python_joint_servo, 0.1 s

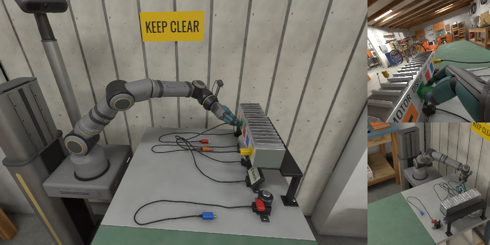R joints 2 39 37 70 88 -76 -11, 671 45 168, 87 -10 -48, -11 -99 0, 4, tips 10 29 104, 13 53 106, 6 38 52. Torso joints 454. Base. Camera 527 -606 536, -8 86 -50, 100 8 -2
arm.servo_j([0.042, 0.688, 0.643, 1.215, 1.531, -1.332, -0.194])
arm.gripper.move(0.004)
arm.move_thumb(0.010, 0.029, 0.104)
arm.move_index(0.013, 0.053, 0.106)
arm.move_middle(0.006, 0.038, 0.052)
torso.move(0.454)
base.move(0.000, 0.000, 0.000)

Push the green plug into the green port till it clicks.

arm.servo_j([0.093, 0.639, 0.655, 1.297, 1.528, -1.252, -0.188])
arm.gripper.move(0.000)
arm.move_thumb(0.009, 0.029, 0.104)
arm.move_index(0.013, 0.054, 0.106)
